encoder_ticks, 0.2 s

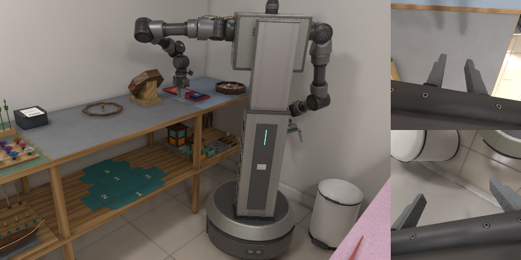R joints 1 13 -24 69 -44 -87 74, 259 -277 535, -29 -31 -90, 8 93 -35, 110. L joints 80 93 -122 142 -60 -31 -103, 180 453 847, 0 0 -100, -80 -61 0, 32. Torso joints 767. Base. Camera -1609 326 1423, 91 2 -40, 3 -100 3
2058,2197,1775,2836,1542,1055,2886,110,2963,3109,656,3663,1361,1692,879,32,767,0,0,2048

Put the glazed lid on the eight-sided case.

2059,2197,1774,2835,1543,1055,2886,110,2946,3281,661,3613,1414,1741,704,32,767,0,0,2048
